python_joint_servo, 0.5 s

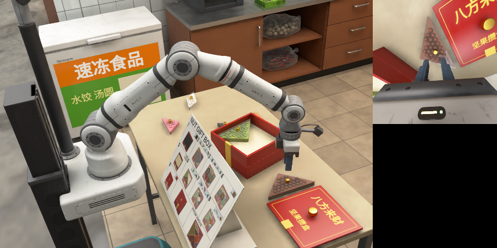R joints 25 47 78 0 56 -1, 640 -273 108, -1 1 -100, -42 -91 -1, 27. Torso joints 494. Base. Camera 42 -1162 983, 23 81 -55, 94 -33 -9
arm.servo_j([0.441, 0.815, 1.359, 0.007, 0.978, -0.011])
arm.gripper.move(0.027)
torso.move(0.494)
base.move(0.000, 0.000, 0.000)

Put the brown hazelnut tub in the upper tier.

arm.servo_j([0.442, 0.825, 1.370, 0.001, 0.943, -0.010])
